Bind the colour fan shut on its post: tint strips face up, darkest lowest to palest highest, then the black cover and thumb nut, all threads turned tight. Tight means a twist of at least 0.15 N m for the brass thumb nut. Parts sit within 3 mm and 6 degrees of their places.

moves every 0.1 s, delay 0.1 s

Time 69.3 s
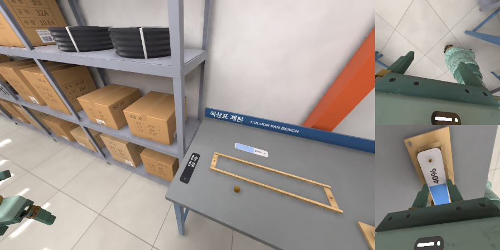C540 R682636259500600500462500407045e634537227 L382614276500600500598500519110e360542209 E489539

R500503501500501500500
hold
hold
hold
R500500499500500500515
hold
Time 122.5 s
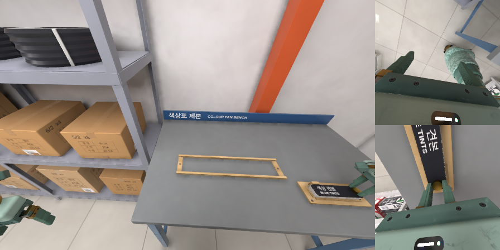C540 R672632305500600499510501599024e633539258 L382614275500600500598500519110e360542208 E489539

R500501500500552500500
R500500500501552500500
R500500500501551499500
R500500500500551499500
R500500500500552500500
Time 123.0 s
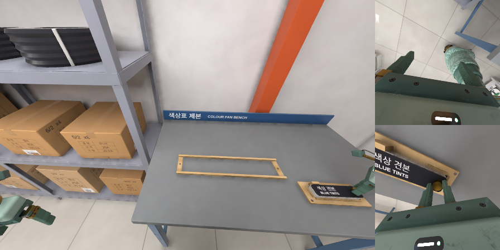C540 R672632306500600500588500547024e633538259 L382614275500600500598500519110e360542208 E489539

R500500500500548500500
R500500500500530500500
hold
hold
hold
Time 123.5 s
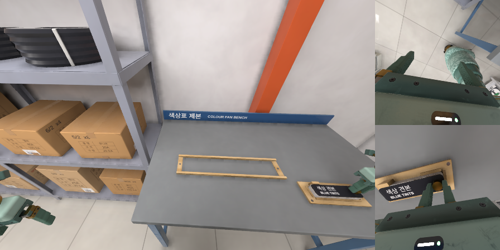C540 R672632306500600500600500493024e633538259 L382614275500600500598500519110e360542208 E489539

R500500500500497500509
R500500500500492500500
R500500499500474500500
R500500499500456500500
R500499500500449500500
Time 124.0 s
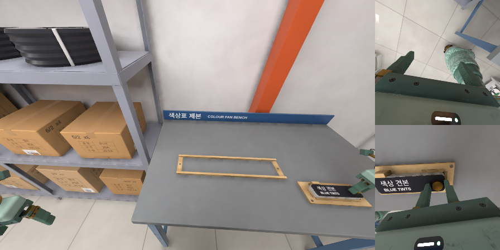C540 R672633305500600499598500521033e633538259 L382614275500600500598500519110e360542208 E489539

R500500500500447501500
R500500500500447501500
R500500500500447500500
R500499500500447500500
R500499500500447501500
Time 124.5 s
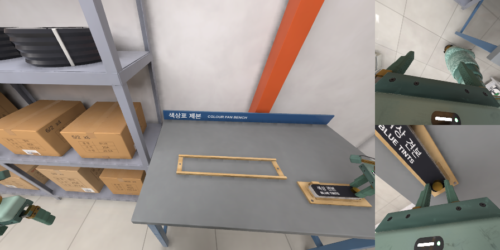C540 R672633306500600500535500594033e633539258 L382614275500600500598500519110e360542208 E489539

R500500500500446501500
R500500499500447501500
R499500499500447500500
R499500500500447500500
R500499500500447501500
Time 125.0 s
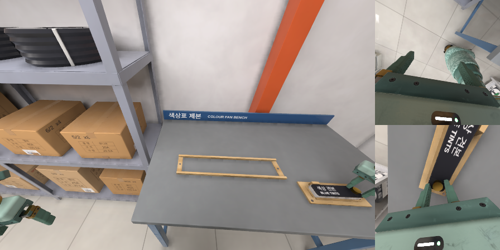C540 R671633305500600500439500579033e633539258 L382614275500600500598500519110e360542208 E489539

R501499499500447501500
R500500500500447500500
R500500500500447500500
R500500500500447500500
R500500500500446500500
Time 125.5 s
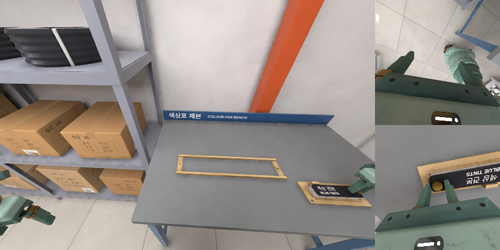C540 R672633305500600500400500491033e633540258 L382614275500600500598500519110e360542208 E489539

R500500500500447501500
R500499500500448501500
R500499499500447500500
R500499500500447500500
R500500500500446500500
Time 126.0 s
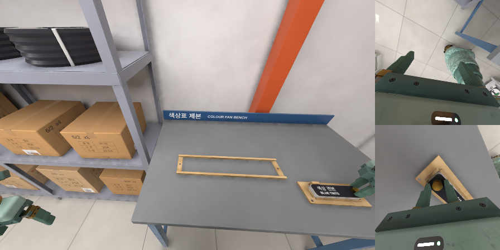C540 R672633305500600499455500411033e633540257 L382614275500600500598500519110e360542208 E489539

R500500500500447500500
R500499500500447501500
R500499500500447501500
R500500499500446500500
R500500499501449500500
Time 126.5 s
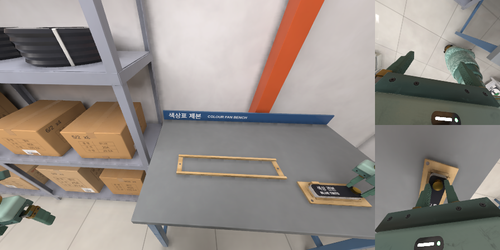C540 R671633306500600499551499414033e633540257 L382614275500600500598500519110e360542208 E489539

R500500500501462500500
R499500500500477500500
R499500499500489500500
hold
hold
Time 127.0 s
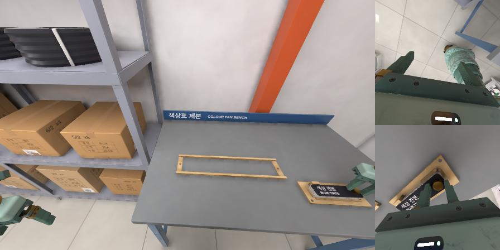C540 R671633305501600500587500450033e633540257 L382614275500600500598500519110e360542208 E489539

R500500500500500500500
R500500500500500500497
R500500500
R500501500
R500501500500500500497
hold
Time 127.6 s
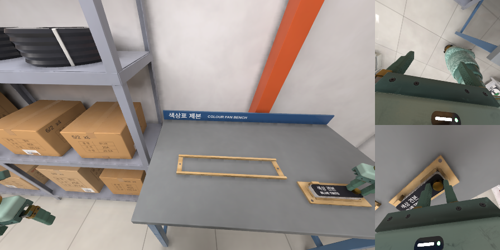C540 R671633306500600500587500450027e633540257 L382614275500600500598500519110e360542208 E489539

R500499500500500500497
hold
R500499500500500500497
R500500500500504500500
R500500500500522500497
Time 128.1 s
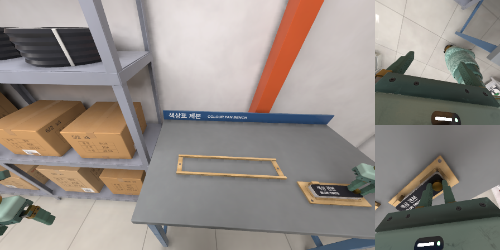C540 R672633305501600500586500450024e633540257 L382614275500600500598500519110e360542208 E489539

R500500500500541500500
R500501500500550500497
R500501500500551500500
R500501500500551500500
R500500500500551500500
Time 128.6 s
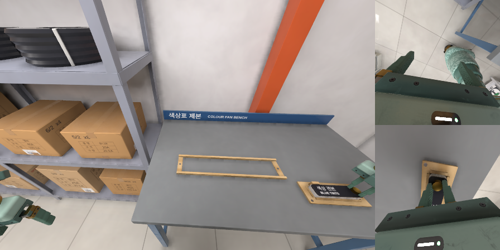C540 R672633306500600500524500403024e633541257 L382614275500600500598500519110e360542208 E489539

R500500499500552500500
R500501499500551499500
R500501499500551499500
R500501500500552500500
R500501500500552500500
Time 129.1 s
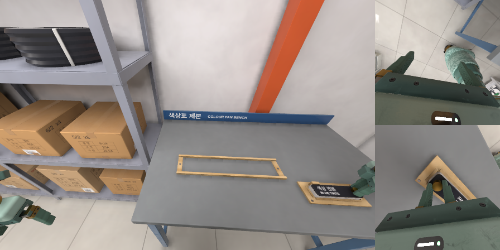C540 R672633305501600500433501426024e633540257 L382614275500600500598500519110e360542208 E489539

R500501500500552500500
R500500500500552500500
R499500500500551500500
R499500500500551500500
R499501500501551500500
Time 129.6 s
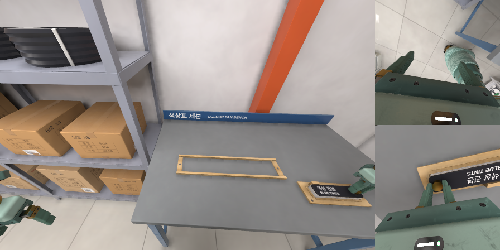C540 R671633305500600500401500514024e633540258 L382614275500600500598500519110e360542208 E489539

R499500499501551500500
R499500499500551500500
R499501500500551500500
R499501500500552500500
R499500500500552500500
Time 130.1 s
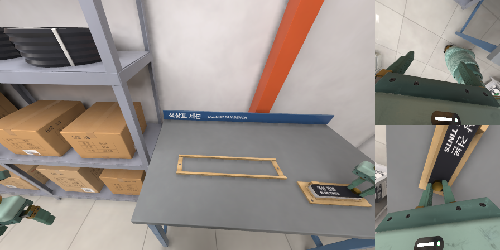C540 R672633306501600500456500590024e633539258 L382614275500600500598500519110e360542208 E489539

R499500500500552500500
R500500500500552500500
R500501500500551500500
R500500500501551500500
R500500500501552500497
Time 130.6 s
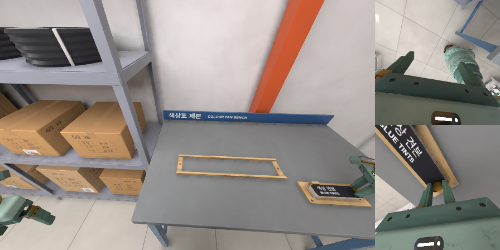C540 R672633305501600500550500587024e633539259 L382614275500600500598500519110e360542208 E489539

R500500500500552500500
R500500500500551500500
R500501500500551500500
R500500500500548500500
R500500499500530500500
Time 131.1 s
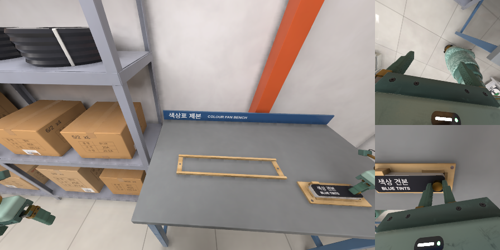C540 R672633306500600500600500508024e633539259 L382614275500600500598500519110e360542208 E489539

hold
hold
R500500500500500500500
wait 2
R500500500500497500509
R500500500500492500500
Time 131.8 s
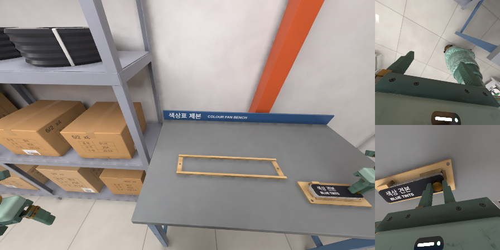C540 R672633305500600500600500491024e633539259 L382614275500600500598500519110e360542208 E489539

R500500500500477500500
R500500500500461500500
R500500499500454500500
R500500499500453500500
R500499500500452500500
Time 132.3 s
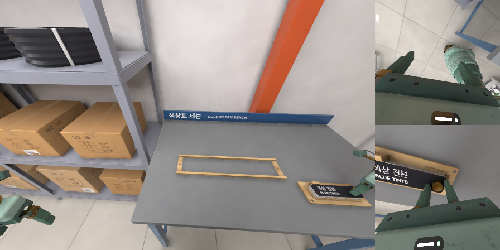C540 R672634305500600500587500549033e633539259 L382614275500600500598500519110e360542208 E489539

R500499500500452500500
R500500500500453501500
R500500500500453501500
R500500499500453500500
R500500500500453500500
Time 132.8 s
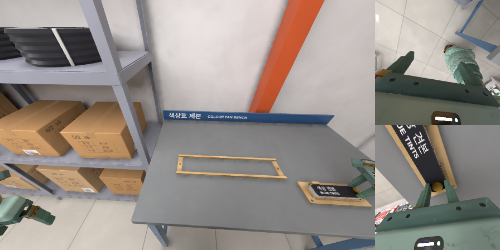C540 R672634305500600500515500599033e633540258 L382614275500600500598500519110e360542208 E489539

R500499500500453500500
R500500500500453500500
R500500500500453500500
R500500500500454501500
R500499499500465500500
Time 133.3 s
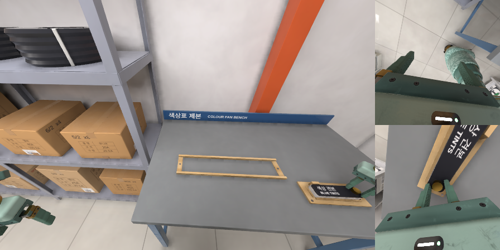C540 R672634306500600500433500574033e633540258 L382614275500600500598500519110e360542208 E489539

R499498499500478500500
R499498500500490500500
R500499500
R501499500500500500500
hold
